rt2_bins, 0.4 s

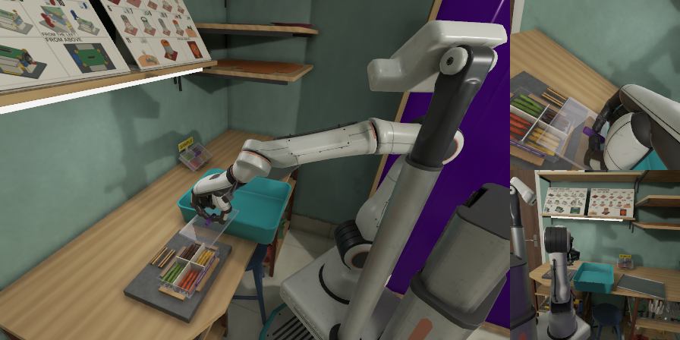R 375 335 126, 5 -1 -100, 88 47 4, 0, tips 24 52 154, 26 80 157, 9 63 89, -14 61 79, -31 59 72. Base. Camera -177 585 652, 69 -52 -49, -58 -81 4

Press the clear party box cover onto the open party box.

0 94 190 111 127 127 143 255 128 128 128 128 128 128 128 128 128 128 128 128 128 128 128 128 128 128
